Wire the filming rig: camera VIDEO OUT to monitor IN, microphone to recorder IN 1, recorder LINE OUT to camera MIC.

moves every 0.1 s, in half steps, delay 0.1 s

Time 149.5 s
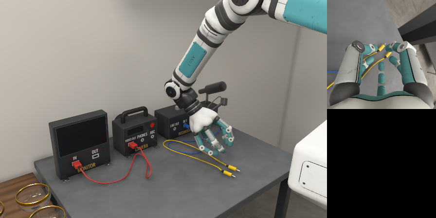C522 R551623472560575471437521425042t500471647i527491646m517524647r483524647l472491647e554501434

hold
hold
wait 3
R504498501
hold
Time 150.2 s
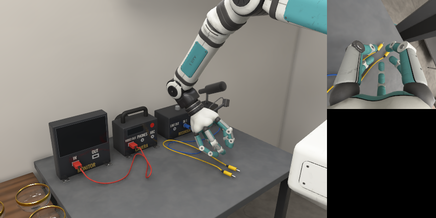C522 R551623471558575469435520427042t500471647i527491646m517524647r483524647l472491647e555501434

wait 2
Rt500498500i489503501r504495500l506502500
hold
Ri488504500
hold
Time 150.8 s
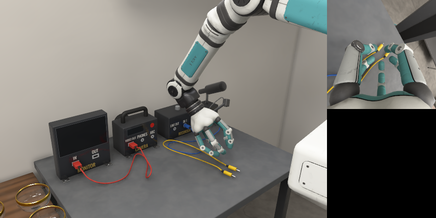C522 R551623472558575469435520427040t500470647i519494648m517524647r486520647l477492647e555501434

hold
Ri498501499
hold
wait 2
R513510494500502500500
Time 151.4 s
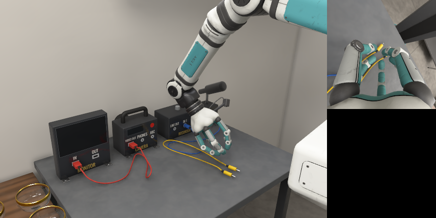C522 R551623472558575469435520427039t500469646i514496646m517524647r487519647l478493647e555501434

R524522487500506500500
R533532482500506500500
R535536480500506500500
R530534484500506500500
